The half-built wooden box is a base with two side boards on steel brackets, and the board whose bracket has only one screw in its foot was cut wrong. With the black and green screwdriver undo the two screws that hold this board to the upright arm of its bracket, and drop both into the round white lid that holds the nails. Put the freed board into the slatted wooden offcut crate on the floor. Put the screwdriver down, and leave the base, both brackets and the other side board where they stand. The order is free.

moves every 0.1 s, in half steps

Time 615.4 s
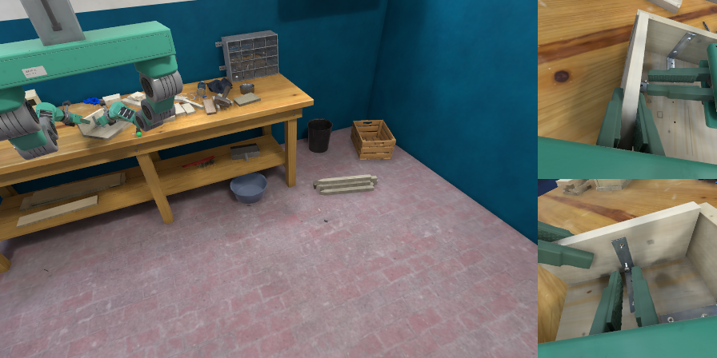C539 R227692635415544530533500594015e349647553 L221688629524564573595500468014e256632505

R483508506
R487508506
R489506505
R493506503
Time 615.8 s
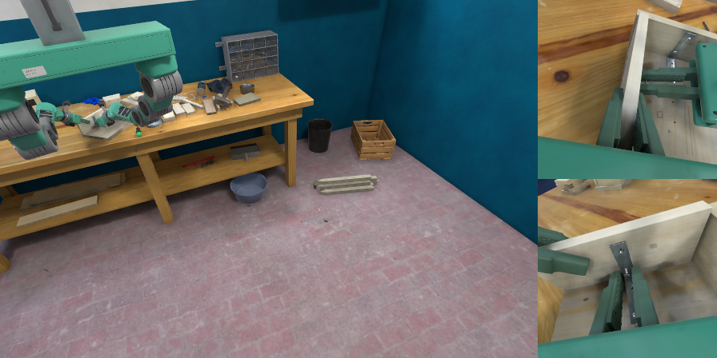C539 R223694636415544530533500594015e345642555 L221688629524564573595500468014e256632505

R496504499
hold
hold
hold
R502502502
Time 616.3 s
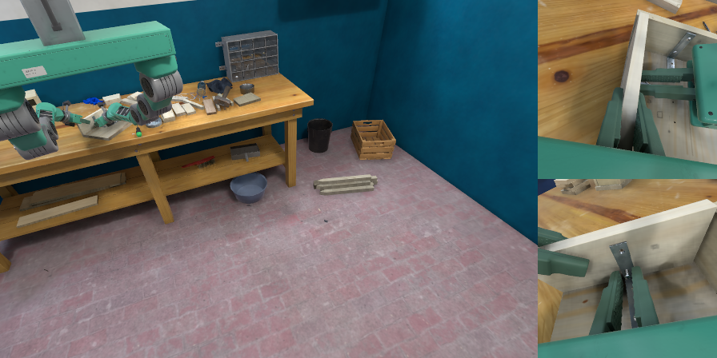C539 R223694636415544530533500594015e344641556 L221688629524564573595500468014e256632505

R502502502500500500492
hold
hold
hold
